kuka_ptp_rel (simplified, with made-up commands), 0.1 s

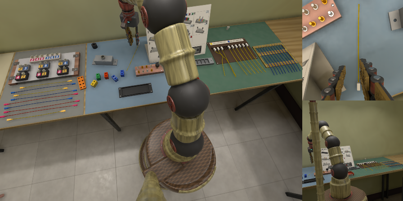R joints 6 24 21 69 -3 67 38, 702 -77 120, -2 -4 -100, 68 73 -4, 28. Torso joints 29. Base. Camera 32 162 736, 37 -20 -91, -47 -88 0

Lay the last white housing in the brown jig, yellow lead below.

PTP_REL {A1 0.75, A2 4.30, A3 -1.89, A4 -4.62, A5 0.05, A6 2.55, A7 -0.44}
